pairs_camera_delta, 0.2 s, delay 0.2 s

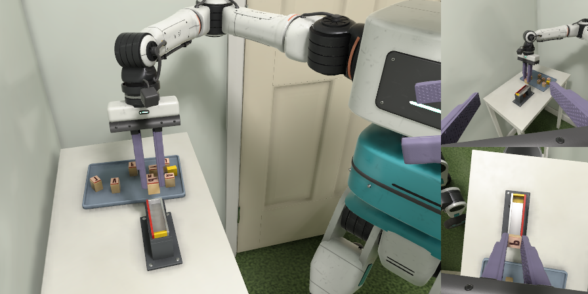R -138 67 778, 4 92 39, -98 12 -18, 23. L 214 -31 406, -82 6 56, 47 -49 74, 128. Base. Camera 614, 0 -83 -55

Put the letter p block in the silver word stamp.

R: position x=+2 y=+7 z=-7 rotation rx=-0.3 ry=-2.3 rz=-1.6 grip=-23 | L: position x=+0 y=+0 z=+0 | base forward=+0 left=+0 turn_left=+0.0
